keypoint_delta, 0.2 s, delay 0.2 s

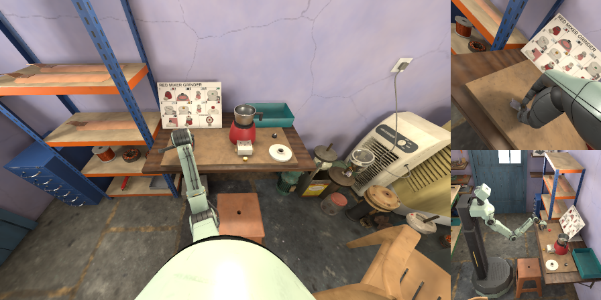R -227 623 574, 1 100 5, -30 -4 95, 8, tips 19 36 149, 21 75 150, 8 52 90, -13 49 80. Base. Head 0 46. Camera 665, 0 72 70, 100 0 0

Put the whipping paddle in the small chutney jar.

R500500501497500507502501492t501506499i501497499m500500494r500500494 B500500500 E499500
